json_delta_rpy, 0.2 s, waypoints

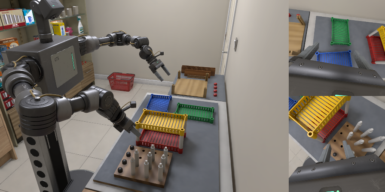R 557 -179 176, 44 40 -81, 73 -68 6, 38. L 613 400 237, 68 -18 -71, -26 -97 0, 110. Base. Camera 788 -986 781, -20 87 -45, 98 22 -1

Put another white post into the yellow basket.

{"right": {"position": {"x": 2.5, "y": -32.0, "z": -6.6}, "rotation": {"roll": 3.0, "pitch": -2.0, "yaw": -8.6}}, "left": {"position": {"x": -0.1, "y": -0.2, "z": 0.0}, "rotation": {"roll": 0.1, "pitch": 0.0, "yaw": 0.0}}}
